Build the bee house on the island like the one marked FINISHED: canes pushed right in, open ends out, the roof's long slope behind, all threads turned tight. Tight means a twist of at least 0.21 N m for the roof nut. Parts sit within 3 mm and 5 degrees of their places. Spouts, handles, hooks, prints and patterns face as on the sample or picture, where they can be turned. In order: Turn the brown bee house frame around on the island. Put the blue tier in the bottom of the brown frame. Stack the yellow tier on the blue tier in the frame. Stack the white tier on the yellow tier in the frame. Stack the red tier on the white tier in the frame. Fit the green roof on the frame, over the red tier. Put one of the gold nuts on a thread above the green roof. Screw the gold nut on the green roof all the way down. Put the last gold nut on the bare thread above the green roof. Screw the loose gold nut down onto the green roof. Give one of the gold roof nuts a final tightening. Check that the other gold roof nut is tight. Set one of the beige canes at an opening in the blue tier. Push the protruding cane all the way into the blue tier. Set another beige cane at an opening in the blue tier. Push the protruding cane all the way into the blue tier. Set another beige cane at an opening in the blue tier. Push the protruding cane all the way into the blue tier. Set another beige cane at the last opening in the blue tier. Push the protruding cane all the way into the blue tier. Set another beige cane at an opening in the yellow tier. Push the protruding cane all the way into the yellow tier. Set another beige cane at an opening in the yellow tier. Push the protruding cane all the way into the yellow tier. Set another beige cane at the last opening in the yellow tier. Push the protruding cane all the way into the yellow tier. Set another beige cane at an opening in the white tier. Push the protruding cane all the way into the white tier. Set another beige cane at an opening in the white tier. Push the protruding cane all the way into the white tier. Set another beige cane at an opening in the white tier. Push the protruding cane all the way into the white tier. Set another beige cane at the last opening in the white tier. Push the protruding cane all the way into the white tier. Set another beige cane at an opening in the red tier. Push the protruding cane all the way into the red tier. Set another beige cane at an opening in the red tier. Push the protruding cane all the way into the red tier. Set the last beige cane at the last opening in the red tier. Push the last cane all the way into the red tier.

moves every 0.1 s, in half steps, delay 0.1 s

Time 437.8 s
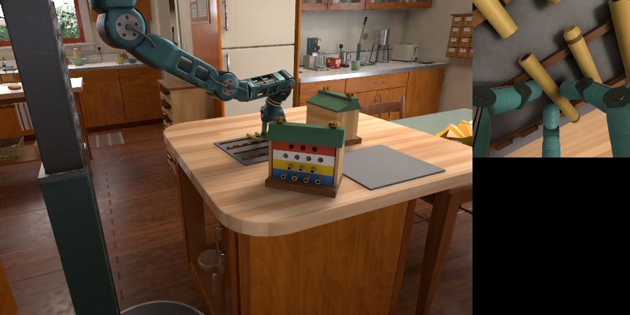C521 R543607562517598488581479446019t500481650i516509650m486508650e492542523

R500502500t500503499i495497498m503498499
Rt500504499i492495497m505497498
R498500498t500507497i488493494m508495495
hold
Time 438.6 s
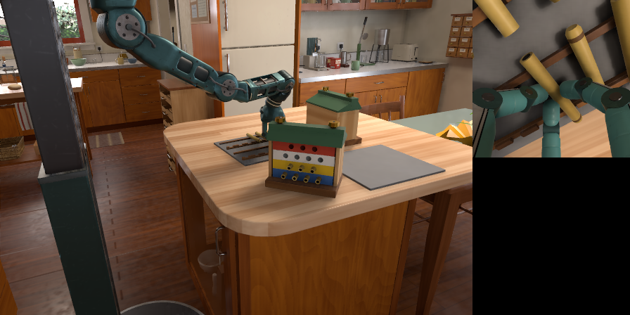C521 R543607562517598488581479446010t500489648i517510651m492505648e492543523

R500502500i485491492
hold
hold
R500498500
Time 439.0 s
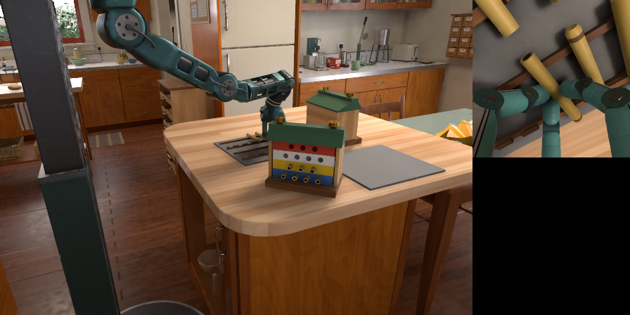C521 R543607562518598488581479446010t500489649i517510651m492504649e492543523

R500494500
R500488500
R500484500
R500480500
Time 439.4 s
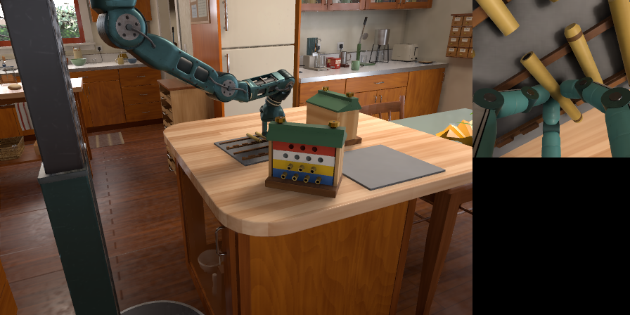C521 R543605562517598488581479446010t500489649i517510651m492504649e492543523

R500476500500498498500
R500474496504494490500
R502476490508490482500
R500492478512482470500
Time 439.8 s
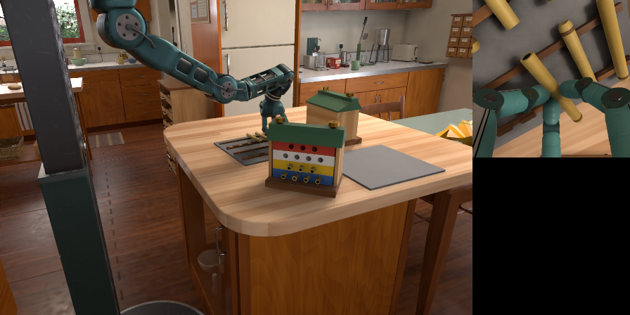C521 R543600562523597491582476448010t500489649i517510651m492504649e489548521

R496506468514474458500
R487508452513466452500
R479500438509460446500
R469492424499454446500
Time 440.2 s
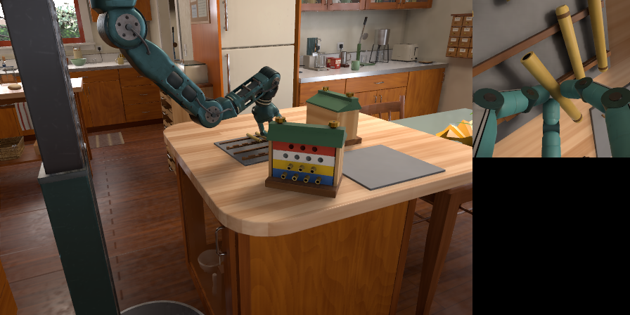C521 R542600554552585508581455462010t500489649i517510651m492504649e471568508

R459488416489452448500
R451488409476452454500
R447492405466452460500
R447494401456454466500
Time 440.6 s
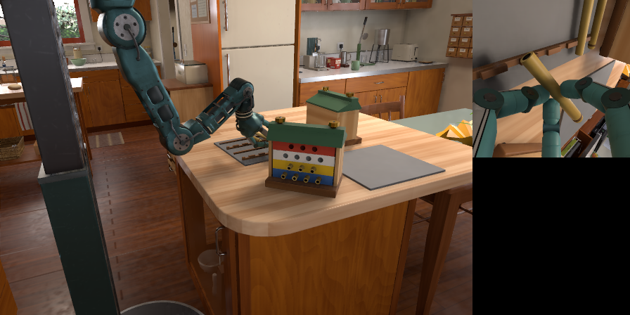C521 R533597535573564524566425497010t500489649i517510651m492504649e449580492

R447496399450456471500
R445496395446456481500
R447496391442458489500
R453492391440458495500
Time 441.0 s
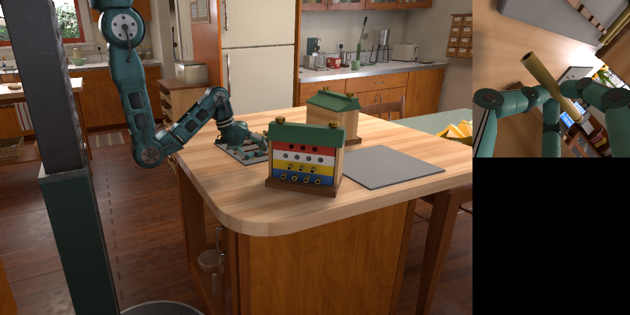C521 R521596513575560527545423545010t500489649i517510651m492504649e431582483

R459488390440458501500
R469484392442460507500
R481480394442460513500
R501476402446460517500
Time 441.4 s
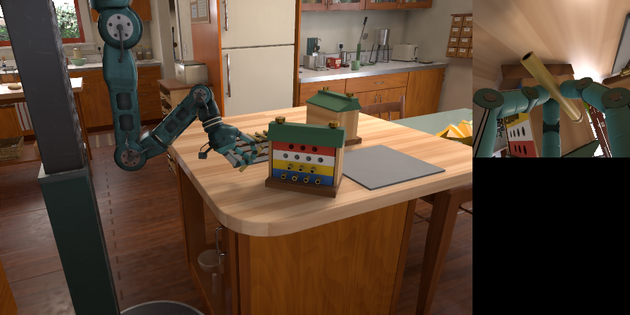C521 R512593489566572522525452584010t500489649i517510651m492504649e427582483

R523474410450462521500
R553474423456464524500
R581476435462468524500
R586480459470474520500
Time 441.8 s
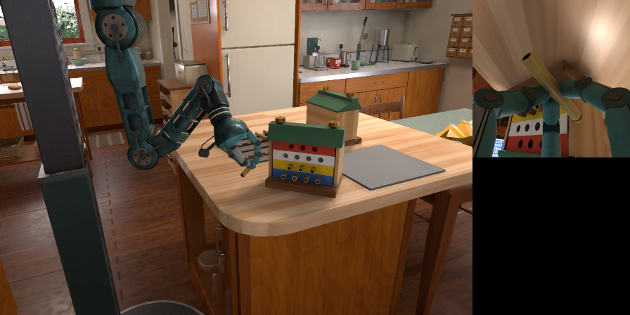C521 R518589470548587510503487599010t500489649i517510651m492504649e447581483

R578484481478482514500
R552490499488490508500
R526494508494496502500
R510498510
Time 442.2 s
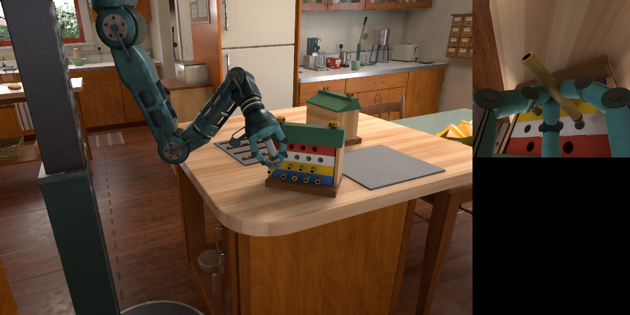C521 R532586466538592503492500600010t500489649i517510651m492504649e460577483

hold
hold
hold
R504500502
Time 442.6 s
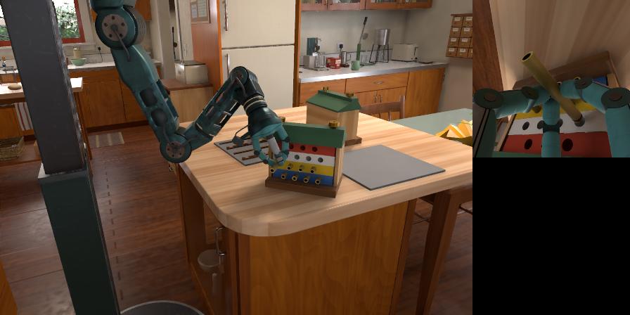C521 R533586467539592503492501600010t500489649i517510651m492504649e460577483

R506500506
R508500512500498498500
R508500516
R508500518500500500500
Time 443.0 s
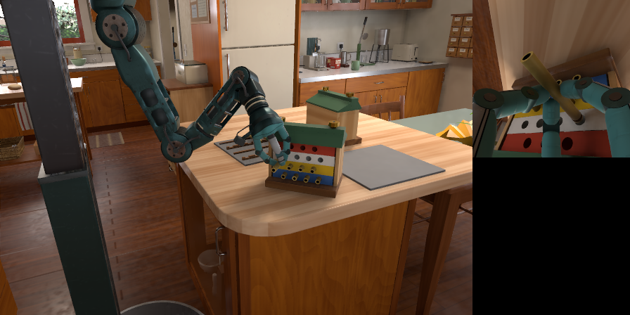C521 R534586469539592503491501600010t500489649i517510651m492504649e461577484

R508498516
R506500512
hold
hold
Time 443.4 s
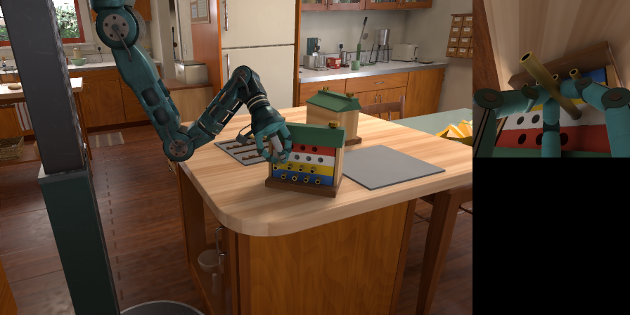C521 R535586471539592503491501600010t500489648i517510651m493504648e462577485

hold
Rt500501499i487492493m504497496
Rt500495501i494497497m497502500
Rt500488503i502501500m488507503
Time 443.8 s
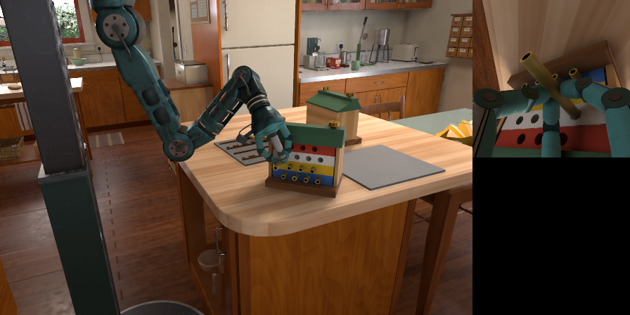C521 R535586471539592503491501600011t500488648i517510651m492505648e462577485

Rt500486504i505503501m486508504
Rt500487503i506504501m485509504
Rt500494502m485509504
Rm485508504
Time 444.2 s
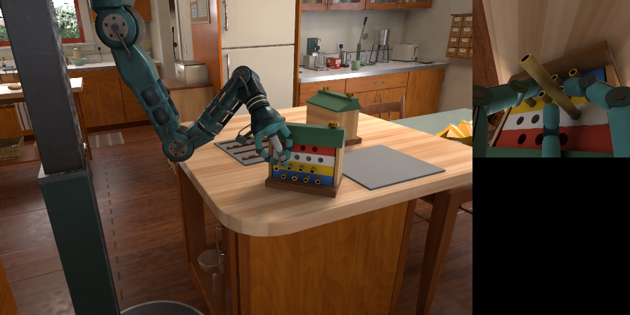C521 R535586471539592503491500600031t500473652i522513652m483510651e461577485

Rt500501500m486508503
R504500504i499500500m487508503
R504500502m488507502
R496506484506496498500
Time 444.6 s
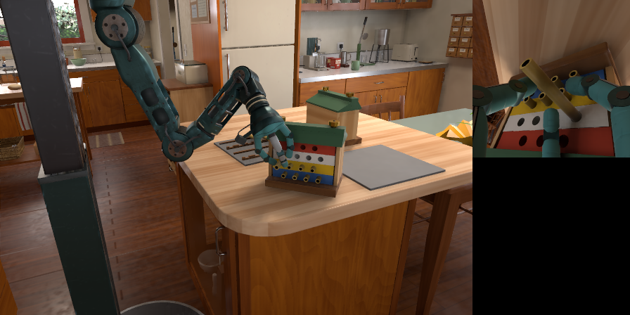C521 R535586471540592503491500600036t500474652i523513652m477513653e461577485

R484514454518488492500
R471520430528482488500m498501500
R463522418532482484500m506496499
R463520424530486484500m508495499
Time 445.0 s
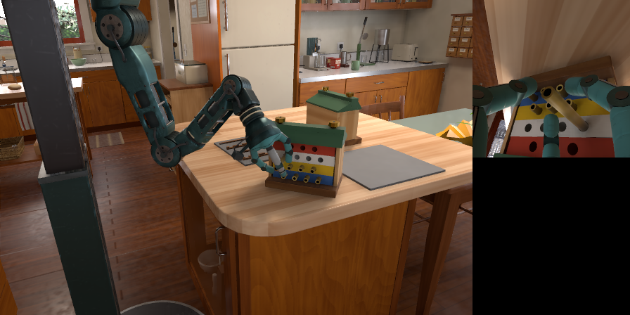C521 R530590458545586525480483596041t500474652i522513652m471517653e452579477

R467514446522490488500
R474508474512492492500
R478504500
R484500510
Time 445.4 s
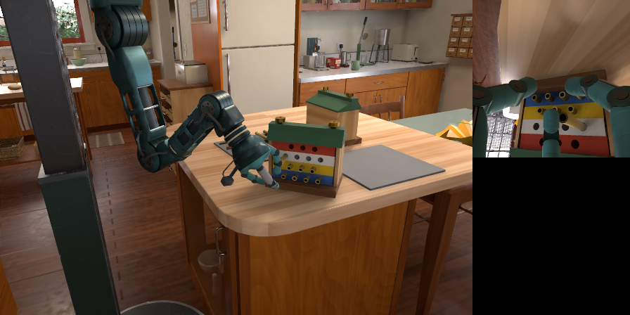C521 R524592451549579537472474592036t500474652i522513652m477513653e446580475

hold
hold
hold
hold
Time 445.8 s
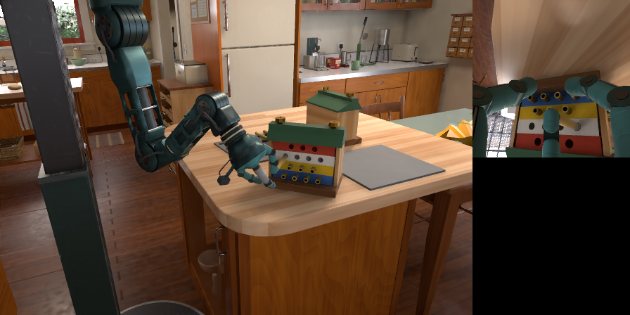C521 R523592452549579537473474593036t500474652i522513652m477513653e445581475

hold
R504500502
R506500502
R508500506
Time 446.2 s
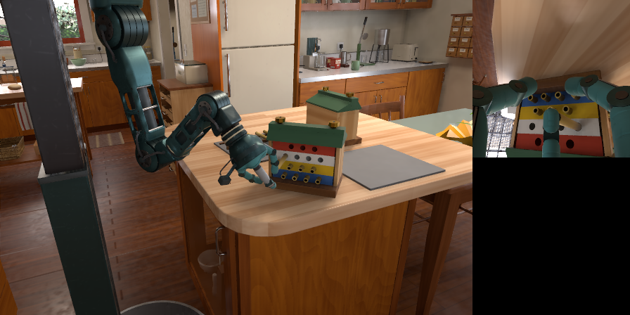C521 R524592452549579537473474593036t500474652i522513652m477513653e445581475

R508498514
R510496524500500502500
R512494532
R520494546500500500500
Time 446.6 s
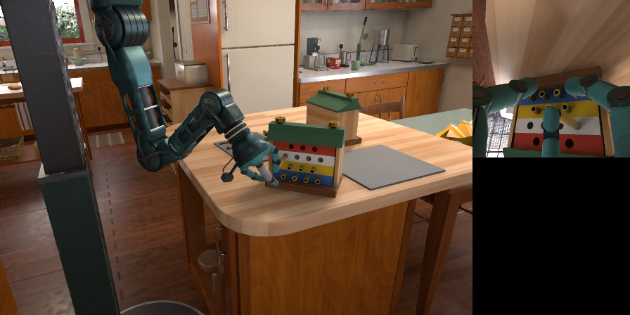C521 R525591456548580536473474593032t500474652i522513652m482511651e447580476

R525498560m495503502
R529500568m493504502
R529502568m491505503
R523502552m490506503
